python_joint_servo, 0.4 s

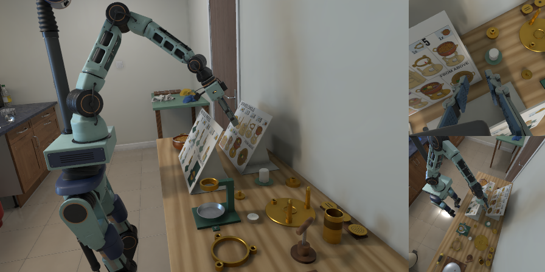R joints -34 28 -43 109 35 23 -18, 620 -39 268, 49 -11 -86, -22 -98 0, 36. Torso joints 437. Base. Camera 290 -1101 565, 17 93 -31, 98 -20 -6
arm.servo_j([-0.586, 0.483, -0.754, 1.905, 0.614, 0.400, -0.309])
arm.gripper.move(0.036)
torso.move(0.437)
base.move(0.000, 0.000, 0.000)

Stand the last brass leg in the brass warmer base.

arm.servo_j([-0.835, 0.478, -0.848, 1.844, 0.497, 0.478, -0.101])
